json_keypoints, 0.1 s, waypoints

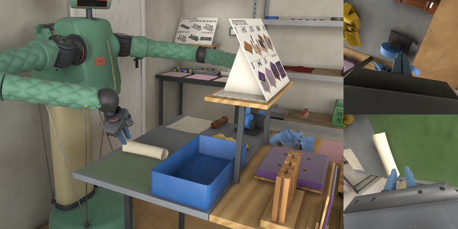R 574 -408 911, 2 50 -87, -3 -87 -50, 22. L 877 291 936, 0 -25 -97, 0 97 -25, 2. Base. Camera 1311 -1423 1385, -44 85 -28, 88 47 2
{"right": {"points": [571.8, -467.7, 1014.5, 574.4, -389.4, 921.2, 573.2, -425.9, 900.0]}, "left": {"points": [876.8, 321.2, 1052.0, 876.5, 301.4, 933.2, 876.5, 280.5, 938.6]}, "base": [0.0, 0.0, 0.000]}

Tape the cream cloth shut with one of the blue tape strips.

{"right": {"points": [571.6, -468.1, 1014.1, 574.3, -389.0, 921.3, 573.1, -425.4, 899.9]}, "left": {"points": [875.9, 316.4, 1046.2, 876.1, 299.2, 926.9, 876.0, 277.1, 932.3]}, "base": [0.0, -0.4, 0.000]}
